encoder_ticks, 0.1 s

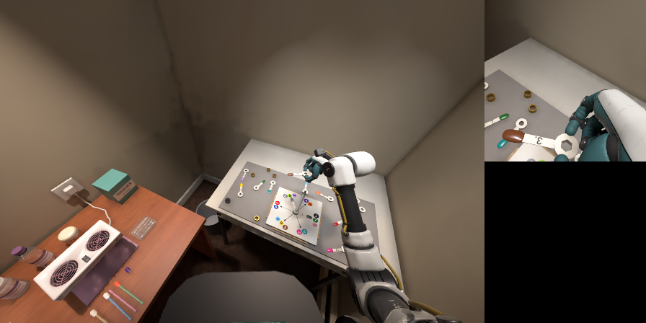R joints 15 24 113 33 -86 33, 504 -274 991, 2 40 -92, 98 -20 -6, 13, tips 17 27 107, 18 65 108, 6 45 65, -10 42 58, -22 41 53. Torso joints 411. Base. Camera 76 -6 1516, 70 -1 -71, -2 -100 0
2223,2326,3333,2429,1069,2420,13,17,27,107,18,65,108,6,45,65,-10,42,58,-22,41,53,411,0,0,2048

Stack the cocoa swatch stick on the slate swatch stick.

2197,2412,3372,2578,1085,2370,9,17,29,105,18,62,106,6,44,65,-10,41,58,-21,41,53,411,0,0,2048
